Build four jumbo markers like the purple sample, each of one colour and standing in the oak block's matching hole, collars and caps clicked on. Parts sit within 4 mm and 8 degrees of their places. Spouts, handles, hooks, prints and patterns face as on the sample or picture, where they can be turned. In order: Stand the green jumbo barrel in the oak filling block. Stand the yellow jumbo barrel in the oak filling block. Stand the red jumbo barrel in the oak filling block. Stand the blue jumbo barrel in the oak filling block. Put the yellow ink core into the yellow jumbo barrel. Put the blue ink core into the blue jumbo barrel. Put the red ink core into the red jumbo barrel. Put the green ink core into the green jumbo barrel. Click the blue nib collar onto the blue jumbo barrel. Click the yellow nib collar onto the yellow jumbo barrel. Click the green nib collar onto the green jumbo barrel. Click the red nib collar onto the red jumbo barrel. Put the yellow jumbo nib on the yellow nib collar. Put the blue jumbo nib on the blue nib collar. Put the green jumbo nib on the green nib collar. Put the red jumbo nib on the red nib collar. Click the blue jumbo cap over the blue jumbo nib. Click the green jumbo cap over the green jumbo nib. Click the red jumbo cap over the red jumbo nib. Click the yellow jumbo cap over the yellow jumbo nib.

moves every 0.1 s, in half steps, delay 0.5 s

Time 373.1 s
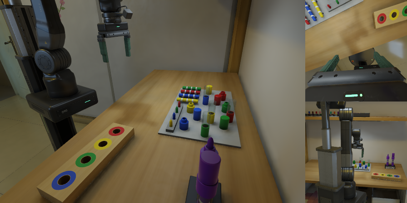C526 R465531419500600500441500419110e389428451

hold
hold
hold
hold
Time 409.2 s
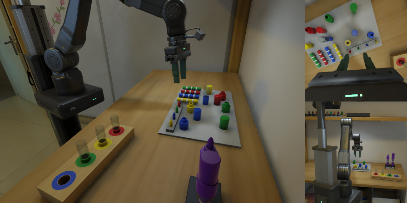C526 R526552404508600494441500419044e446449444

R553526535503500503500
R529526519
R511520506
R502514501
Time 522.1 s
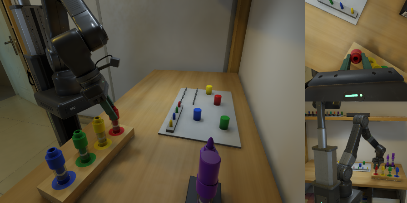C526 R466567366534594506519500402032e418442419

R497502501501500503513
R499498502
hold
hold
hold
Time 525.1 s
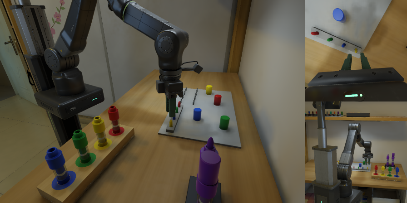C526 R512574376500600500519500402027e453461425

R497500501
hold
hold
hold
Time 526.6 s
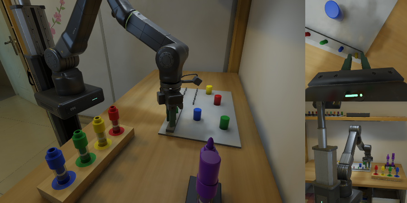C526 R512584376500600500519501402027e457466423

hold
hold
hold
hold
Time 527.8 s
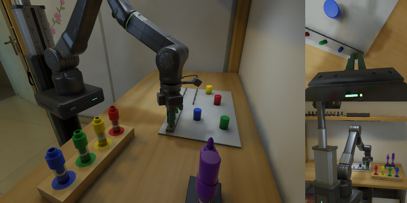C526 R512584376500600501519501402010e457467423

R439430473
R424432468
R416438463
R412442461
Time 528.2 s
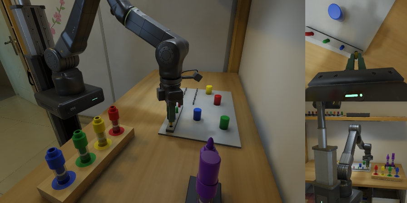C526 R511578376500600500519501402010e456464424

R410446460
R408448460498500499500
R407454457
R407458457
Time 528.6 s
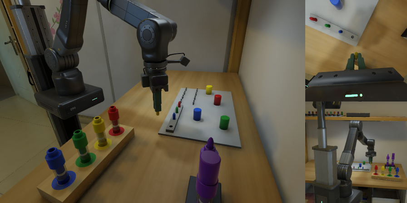C526 R498563370500600501519501402010e445455424

R408468460
R414480462
R436498472
R463514484
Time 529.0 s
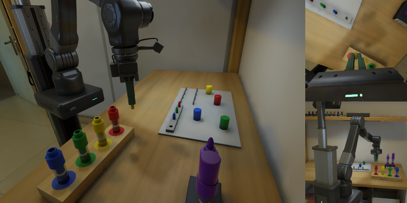C526 R479552361501600500519500402010e431446423

R485516494
R494512500
R497508501
R499506502
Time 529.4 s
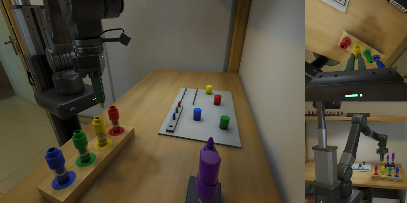C526 R460547352501600500519500402010e420441422

hold
R499502504
hold
hold
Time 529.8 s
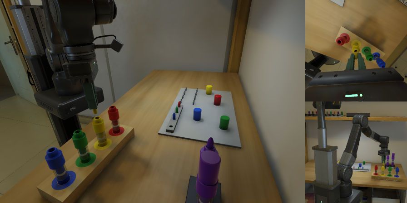C526 R457550350500600500519500402010e419442420

hold
R501504503
R501512503499500502500
R501516503
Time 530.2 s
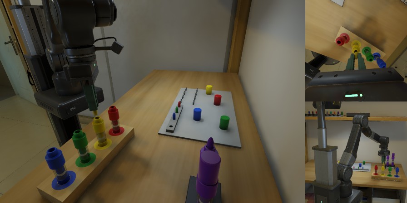C526 R457551351500600500519500402010e419442419

R499516502
R499516502
R499518502
R499520502
R497522501
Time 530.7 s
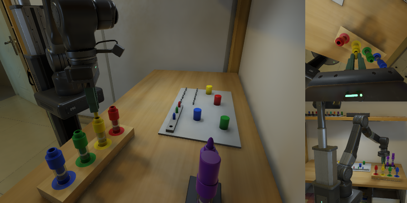C526 R457553351499600500519500402010e420443419

R497520501
R499518502
R499514504
hold
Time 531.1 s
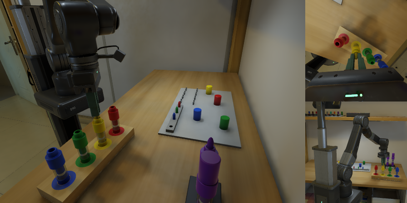C526 R457556351500600499519499402010e421444418

hold
hold
R499504502
R499498502502500501513
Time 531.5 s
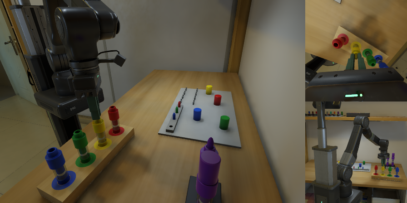C526 R457558351500600499519499402010e422445417

hold
hold
hold
hold
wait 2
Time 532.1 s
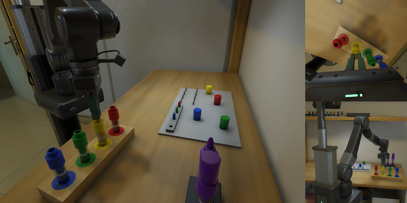C526 R457558351499600500519500402010e422445417

hold
R499480502
R501462503500500500504
R511456510
R527464520
R553480536
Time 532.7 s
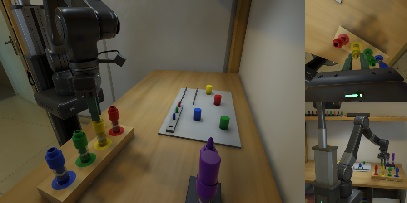C526 R457558351499600500519500402023e422445417

R574496549
R586510557
R587516558
R587524558
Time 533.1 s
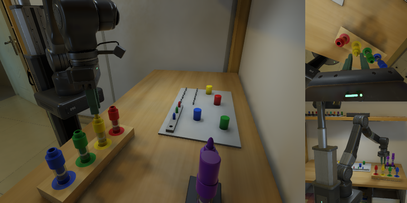C526 R458552351499600500519500402023e420443419

R587528558
R586530555499500497500
R584534555
R582538554
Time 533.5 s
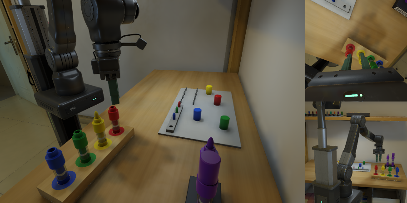C526 R473551361499600500519500402027e426443424

R582542554
R577548552
R566550546
R545544529
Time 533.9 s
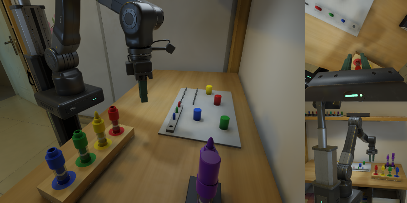C526 R492557373499600500519500402027e436447427

R524536515
R506524507
R499514502
R498508499
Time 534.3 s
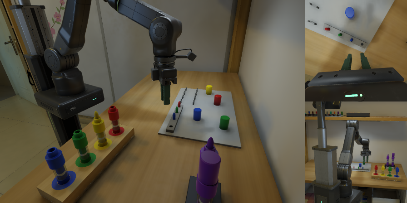C526 R510566384499600499519500402027e449455431

R498506499
hold
R497500501
hold
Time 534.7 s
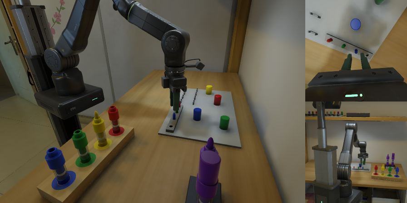C526 R517574389500600499519500402027e455460432

R498500499
hold
hold
hold
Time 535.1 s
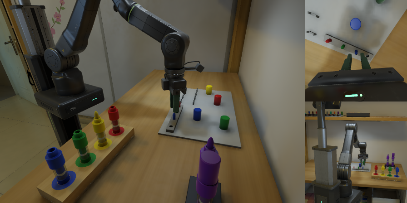C526 R516576389500600500519500402027e456461431

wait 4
R496516499
R496534500
R497538501
R499528502
R497514501
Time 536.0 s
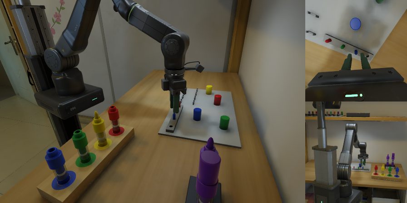C526 R516576388500600500519500402027e456461431

R498504499
R498498499501500498500
R498498499501500498481
hold
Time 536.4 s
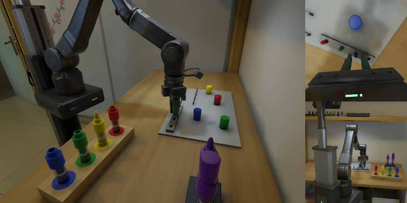C526 R516583388500600500519500402027e458464430

hold
hold
hold
hold
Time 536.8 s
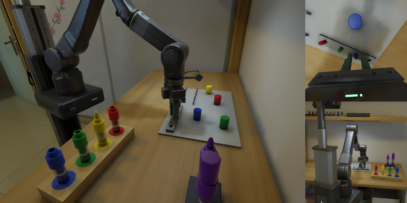C526 R516584388500600500519500402027e459465430

hold
R499498502500500500497
hold
hold
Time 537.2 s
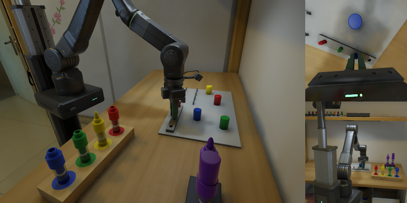C526 R516584388500600500519500402010e459465430

hold
R498482499
R496462499
R487440489
R472430477
R455430460
R442440449
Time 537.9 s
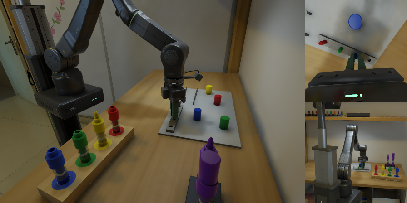C526 R516584388500600500519500402010e459465430

R435448440
R430454436
R428460435
R428462435
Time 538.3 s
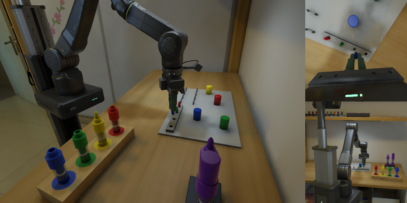C526 R514573386501600500519500402010e453459430

R426466434
R426468434
R426472434
R427472433499500502500
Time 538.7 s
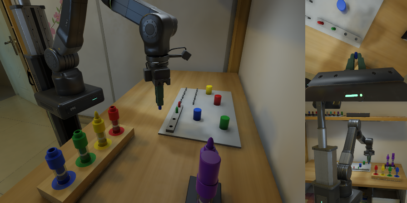C526 R500561373501600500519500402010e443452426

R425474432
R425478432
R425480432
R424482434
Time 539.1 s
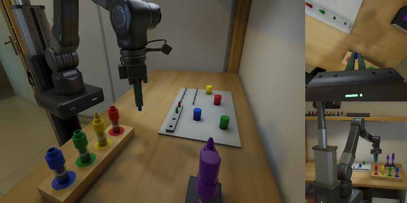C526 R485554359501600500519500402010e433448421

R425484432
R425488432
R428496435
R434504442
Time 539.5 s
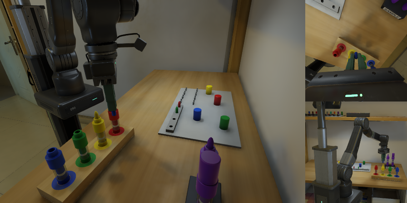C526 R469549344500600500519500402010e426448415

R451512459
R470516476
R488516491
R498512499
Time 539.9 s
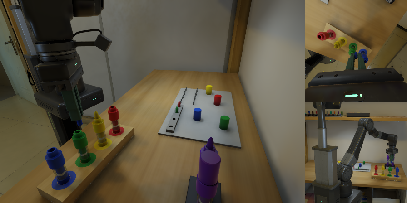C526 R453546329500600500519500402010e420449407

R499508502
R499504504
R499502504
hold
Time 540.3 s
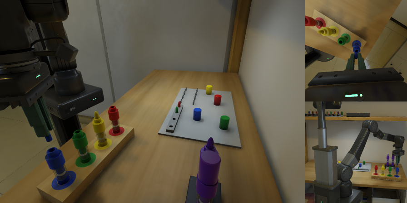C526 R442548319500600500519500402010e416452400

R501500503
hold
hold
hold
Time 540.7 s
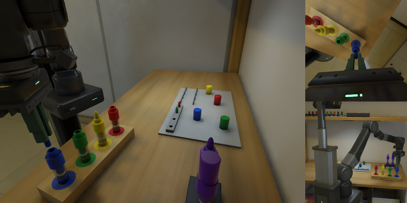C526 R442550318500600500519500402010e417453399

hold
hold
R500498504
hold
R500498504
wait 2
R501504503
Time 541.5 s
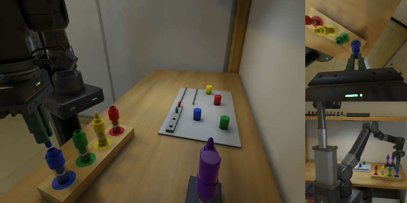C526 R442551319500600500519500402010e417453399

R501512503
R501516503
R499516504
R499518504
R499518502
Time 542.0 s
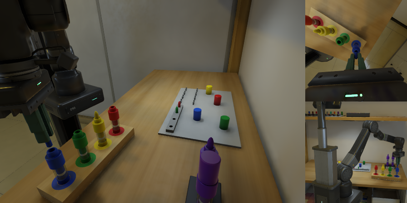C526 R442551319500600500519500402010e417453399

R501520503
R501520503
R499522504
R499520504
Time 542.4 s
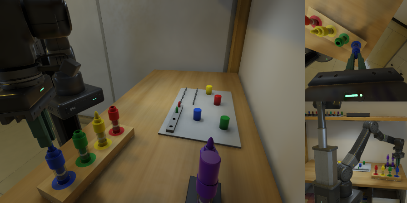C526 R442554319500600500519500402010e417454398

R499514504
R499514504
hold
hold
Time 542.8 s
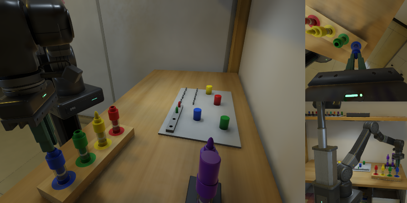C526 R442557319500600500519500402010e418455397

R499506504
R500500504502500501513
R501498503
R499498502
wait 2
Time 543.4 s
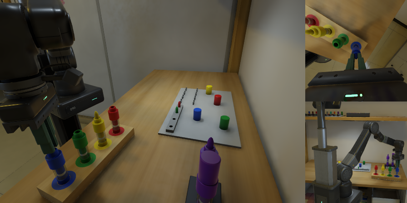C526 R442558319500600500519499402010e418455397

hold
hold
R499480504
R500464504500500500504
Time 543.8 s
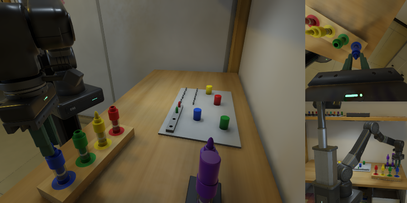C526 R442558319500600500519500402023e418456397

R508458512
R521464523
R541476545
R557488564
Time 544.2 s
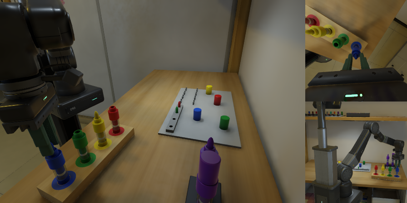C526 R442558319500600501519501402023e418456397

R569498574
R570502575
R570506575
R570510577
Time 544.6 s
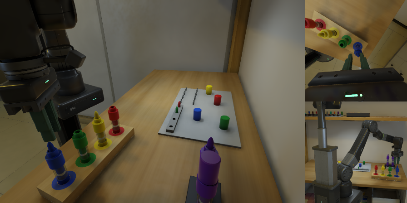C526 R445550322500600501519501402023e418453401

R570512577
R572514576
R570516575
R570518577
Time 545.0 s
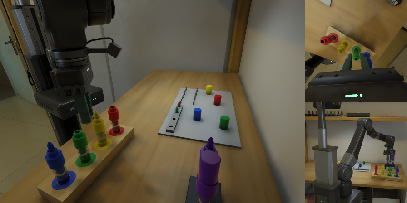C526 R460550337500600500519500402027e422449410

R570518575499500497500
R569520574
R569520574
R569522574
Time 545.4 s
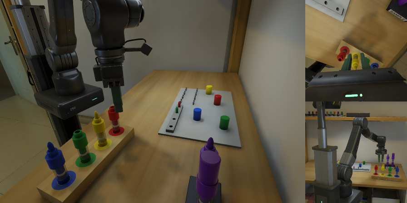C526 R476553354500600500519500402027e428447418

R569524572
R567526572
R567528572
R567530572
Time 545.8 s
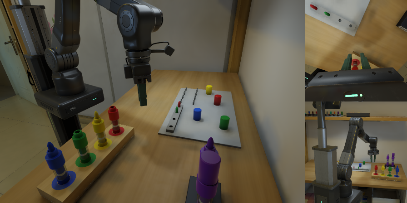C526 R491557370500600500519500402027e435448425

R562534568
R555536559
R538534542
R521530525
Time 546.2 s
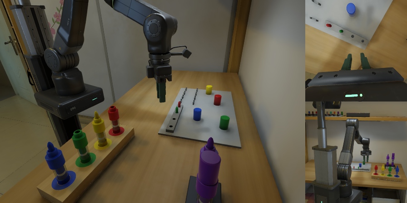C526 R506563385500600500519500402027e444451431

R507520509
R501512503
R498506499
R498504499
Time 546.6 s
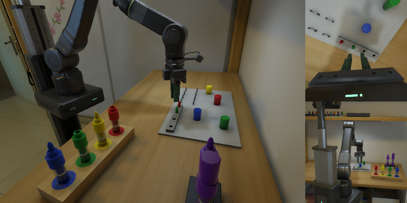C526 R519571399500600500519499402027e453457437

R498504499
hold
hold
hold
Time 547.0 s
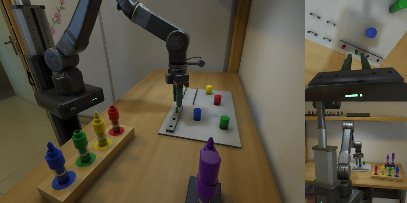C526 R521575401500600500519500402027e457460438

hold
hold
R496500499
hold
R496498499
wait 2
R496516500
